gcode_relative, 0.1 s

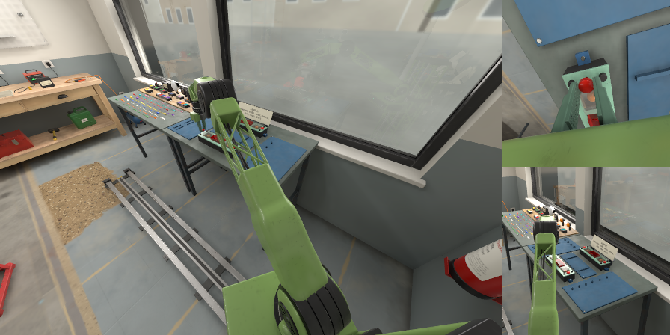R 1100 208 889, 0 0 -100, 58 -81 0, 23. Base. Head -16 42. Camera 20 172 1474, 71 -20 -67, -28 -96 0

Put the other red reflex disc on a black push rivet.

G91 G1 X0.0 Y0.2 Z-2.0 A0.0 B0.0 C0.0 S13.6
